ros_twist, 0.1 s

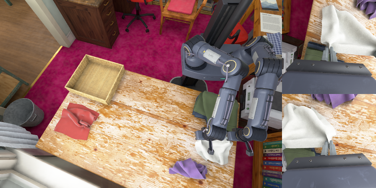R 621 -155 919, -1 1 -100, 4 -100 -1, 4. L 615 21 916, 0 -2 -100, 3 -100 2, 4. Base. Camera 752 -482 1837, -41 -6 -91, -7 100 -4

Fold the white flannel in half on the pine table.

right_twist: {linear: {x: -0.007, y: -0.003, z: 0.094}, angular: {x: 0.09, y: 0.00, z: -0.04}}
right_gripper: {position: 0.000}
left_twist: {linear: {x: -0.002, y: 0.000, z: 0.094}, angular: {x: 0.00, y: 0.00, z: -0.04}}
left_gripper: {position: 0.000}
cmd_vel: {linear: {x: 0.000, y: 0.000}, angular: {z: 0.00}}
